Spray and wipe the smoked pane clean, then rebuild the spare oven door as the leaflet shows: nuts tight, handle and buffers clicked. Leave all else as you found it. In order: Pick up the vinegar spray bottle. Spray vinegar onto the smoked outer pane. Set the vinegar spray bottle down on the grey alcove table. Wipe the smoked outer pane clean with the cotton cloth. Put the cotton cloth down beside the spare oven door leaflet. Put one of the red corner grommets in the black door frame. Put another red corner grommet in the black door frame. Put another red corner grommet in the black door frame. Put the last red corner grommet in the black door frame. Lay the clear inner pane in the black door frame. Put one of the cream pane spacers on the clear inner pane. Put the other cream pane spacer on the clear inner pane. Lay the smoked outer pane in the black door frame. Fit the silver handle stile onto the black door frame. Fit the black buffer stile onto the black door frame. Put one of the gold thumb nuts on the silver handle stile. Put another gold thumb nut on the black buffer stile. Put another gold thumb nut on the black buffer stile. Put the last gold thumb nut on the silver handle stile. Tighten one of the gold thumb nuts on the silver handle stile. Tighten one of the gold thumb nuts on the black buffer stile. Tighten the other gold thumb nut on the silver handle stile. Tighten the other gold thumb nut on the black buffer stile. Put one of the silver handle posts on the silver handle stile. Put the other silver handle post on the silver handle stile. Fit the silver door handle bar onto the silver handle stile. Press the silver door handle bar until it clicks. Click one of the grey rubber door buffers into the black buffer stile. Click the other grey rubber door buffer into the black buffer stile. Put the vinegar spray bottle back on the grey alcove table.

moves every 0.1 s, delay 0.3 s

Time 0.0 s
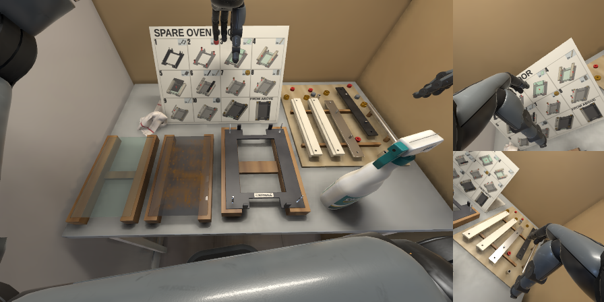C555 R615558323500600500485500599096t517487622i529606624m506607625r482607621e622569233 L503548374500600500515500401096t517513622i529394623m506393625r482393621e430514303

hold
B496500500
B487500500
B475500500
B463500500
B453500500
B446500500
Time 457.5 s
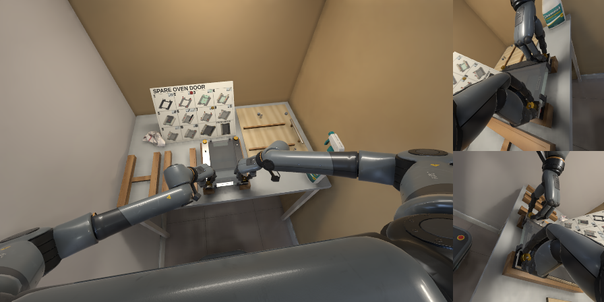C555 R519673339500600498403501523012t514532623i525561625m506560624r487541558e605579291 L479673335500600501424501435012t518467623i525438624m506439624r487459557e398593264

R500501500501531500500 L499500501499529500500e511468538
R500501500501532499500 L499500501500531501500
R500501500501533499500t510527490r500501499 L500500501500532501500e517500515
R500501500501533499500 L500500500499533500500e518514507
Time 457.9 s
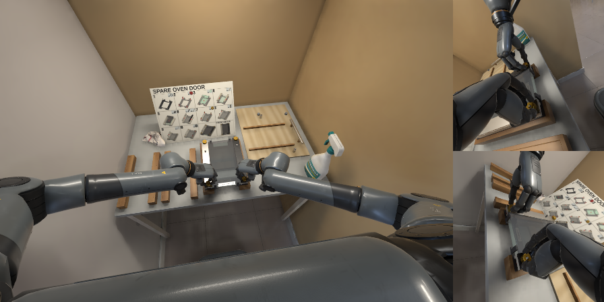C555 R519673339499600499423500564012t513532623i525560625m506560624r487542557e603594271 L479673335501600501403501475012t518467623i525437624m506440624r487458557e398575282

R501501500500529499500 L500500500499529500500
R501501500500524499500 L500500500499523500500
R500500500500500500500 L500500500500500500500t499478491r500499500
hold
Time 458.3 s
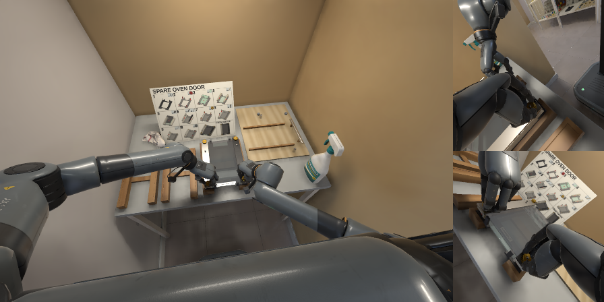C555 R519673340499600499460500591012t513532623i525560625m506560624r486543556e592608255 L479672335501600501402501521012t519467623i525437624m506440624r487458557e405577287

hold
hold
hold
R500500500500502500500t510527489m500489495 L500500500500502500500
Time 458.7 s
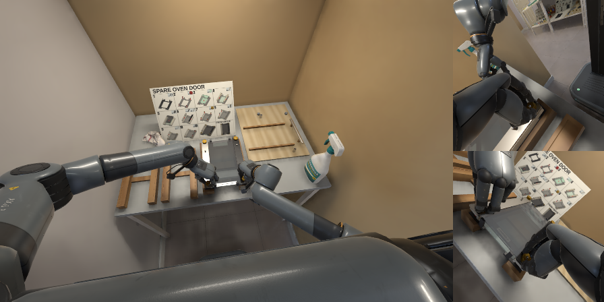C555 R518673340498600500459500591012t515532623i525561625m506560624r486543556e592608255 L479672335501600501402501520012t518467623i525437624m506439624r486457557e405578287

R500500500500509500500 L501500500500509500500
R501500500500517499500 L501501500500516501500
R501500500500520499500 L501501499500519501500
R500500500500520499500 L500500499500519500500t498478491
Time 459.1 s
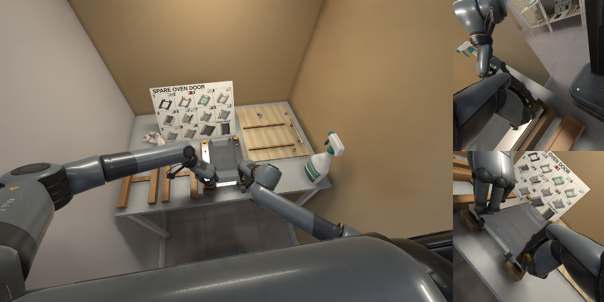C555 R519673340498600500464500593012t515532623i525561625m506560624r486543556e590609253 L479672335501600501403501526012t518467623i525437624m506440624r486457557e406578287

R501500500500515499500e484507494 L500500499500515500500
R501500500500510500500 L500501499500510501500
R500500500500496500500t503526490 L500500500500495500500
R500500500500492500500
